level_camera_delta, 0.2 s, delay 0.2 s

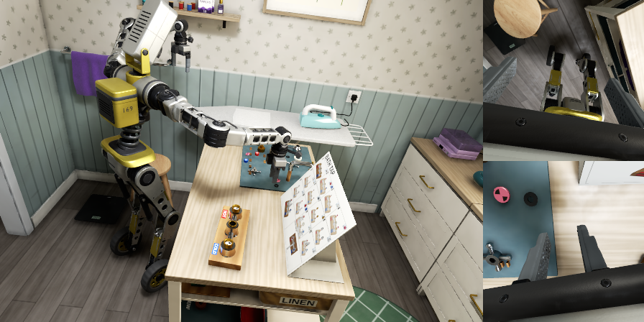R 227 763 1102, 0 100 -1, 15 -1 -99, 34. L -279 494 1687, 0 100 0, 73 0 -69, 110. Base. Camera 852, 6 53 84, 99 -11 0

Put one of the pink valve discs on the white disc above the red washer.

R537515578500508500500 L500500500
